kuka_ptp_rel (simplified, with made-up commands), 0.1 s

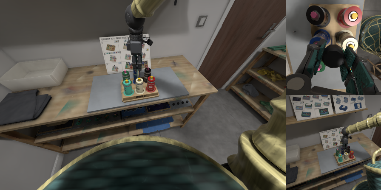R joints 155 4 31 108 -20 -54 135, 643 10 1053, 0 0 -100, -100 10 0, 42. Torso joints 533. Camera 128 -3 1378, 65 -2 -76, -4 -100 0

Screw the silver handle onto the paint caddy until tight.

PTP_REL {A1 0.04, A2 -0.01, A3 -0.01, A4 0.05, A5 0.01, A6 0.06, A7 0.04}
GRIP(55.7)
